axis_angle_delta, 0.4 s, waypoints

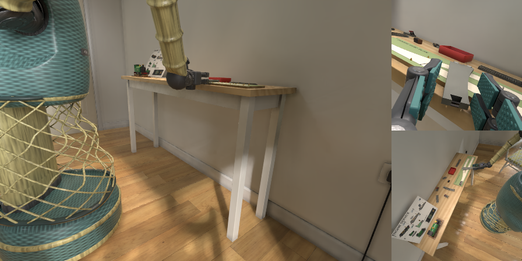R 714 5 832, 48 88 0, 88 -48 0, 50. Base. Camera 599 -930 855, 10 95 -29, 99 -10 4

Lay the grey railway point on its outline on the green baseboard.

position: 0.5 0.3 0.0; rotation: 0.36 0.93 0.08 0.3
base: 0.0 0.0 0.0
